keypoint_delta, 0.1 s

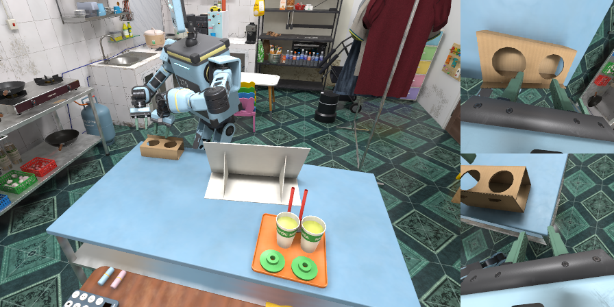R -519 710 1370, 13 75 -65, -98 0 -20, 40. L -367 665 1223, -25 97 8, -95 -26 19, 52. Base. Camera 1627, 0 54 84, 100 0 0

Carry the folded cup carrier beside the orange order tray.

R501501500500500501500500501 L480496501532518491536497491
